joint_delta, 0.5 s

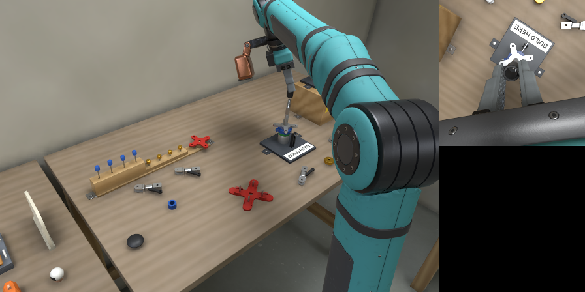R joints 31 4 87 -19 95 -75, 548 -382 1056, -25 -23 -94, -68 73 0, 18. Camera 0 378 1499, 60 -54 -59, -66 -76 2

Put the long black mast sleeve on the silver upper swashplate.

R500499544501459514484
